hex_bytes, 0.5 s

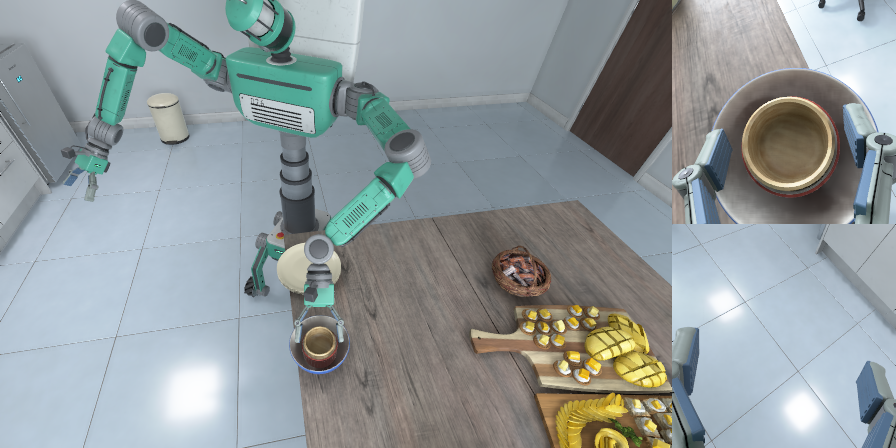R -802 685 846, -43 68 -59, -81 0 58, 114. L -25 772 407, 2 67 -74, -100 1 -2, 89. Base. Camera 860, 1 69 72, 100 -2 0

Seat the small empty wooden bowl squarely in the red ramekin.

80080080080080080004D86D7F63977F594E7FF00C800800800
